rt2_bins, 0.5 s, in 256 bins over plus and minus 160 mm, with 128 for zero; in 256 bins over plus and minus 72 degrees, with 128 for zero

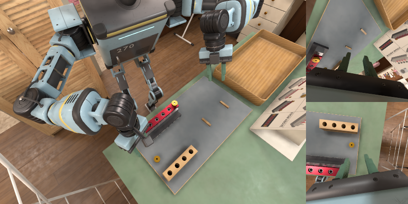R 593 -190 141, 28 7 -96, 53 -84 9, 44. L 498 198 202, 45 1 -89, 66 67 34, 38. Base. Camera 761 -202 702, -48 20 -85, 46 89 -5

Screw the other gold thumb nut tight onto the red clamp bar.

0 151 150 80 121 149 154 154 132 168 139 128 114 128 166 128 128 128
